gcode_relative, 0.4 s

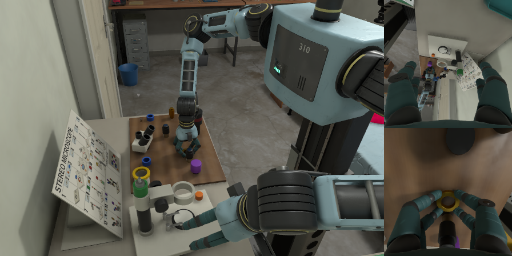R 308 -295 25, 0 0 -100, -100 8 0, 20, tips 19 -18 130, 19 18 131, -19 18 130, -19 -17 130. L 444 274 347, 6 -54 -84, 99 12 0, 112, tips 19 66 131, 19 -66 131, -19 -66 131, -19 66 131. Base. Camera 623 567 811, -29 -75 -59, -93 36 1

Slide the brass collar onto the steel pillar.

T1 G91 G1 X-0.1 Y0.0 Z22.2 A0.0 B-0.2 C-0.2 S5.3
